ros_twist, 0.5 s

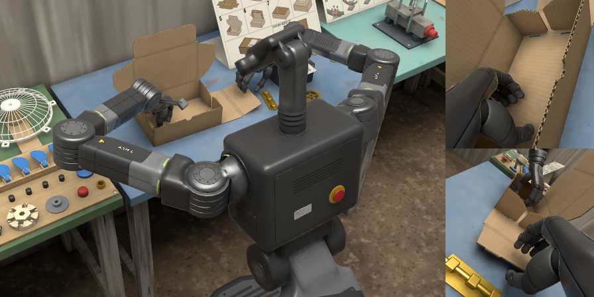R 528 -243 36, 2 34 -94, 7 94 34, 36, tips 15 21 124, 21 72 126, 4 72 125, -12 73 121, -28 75 109. L 539 72 17, 0 0 -100, -69 72 0, 42, tips 14 -18 124, 21 -76 125, 4 -74 125, -12 -77 122, -27 -79 109. Base. Camera -655 684 1211, 59 -41 -69, -55 -84 3

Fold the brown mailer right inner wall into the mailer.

right_twist: {linear: {x: 0.002, y: 0.029, z: -0.026}, angular: {x: 0.00, y: 0.00, z: 0.00}}
right_gripper: {position: 0.036}
right_thumb: {thumb_x: 0.000, thumb_y: 0.000, thumb_z: 0.000}
right_index: {index_x: 0.000, index_y: 0.000, index_z: 0.000}
right_middle: {middle_x: 0.000, middle_y: 0.000, middle_z: 0.000}
right_ring: {ring_x: 0.000, ring_y: 0.000, ring_z: 0.000}
right_little: {little_x: 0.000, little_y: 0.000, little_z: 0.000}
left_twist: {linear: {x: 0.000, y: 0.000, z: 0.000}, angular: {x: 0.00, y: 0.00, z: 0.00}}
left_gripper: {position: 0.040}
left_thumb: {thumb_x: 0.000, thumb_y: 0.010, thumb_z: 0.001}
left_index: {index_x: 0.000, index_y: -0.002, index_z: 0.001}
left_middle: {middle_x: 0.000, middle_y: -0.002, middle_z: 0.000}
left_ring: {ring_x: 0.000, ring_y: 0.000, ring_z: 0.000}
left_little: {little_x: 0.000, little_y: 0.000, little_z: 0.000}
cmd_vel: {linear: {x: 0.000, y: 0.000}, angular: {z: 0.000}}
